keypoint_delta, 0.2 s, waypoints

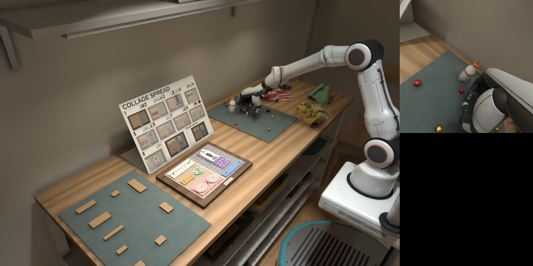R 283 781 1410, 0 100 0, -74 0 67, 0, tips 24 52 155, 26 81 157, 9 62 105, -14 57 94, -30 55 85. Base. Camera 790, 1 54 84, 100 -3 0

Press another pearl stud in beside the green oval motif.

R500500500500500500500500500t501507496i501492495m500499495r500501496l501501496 B500499500
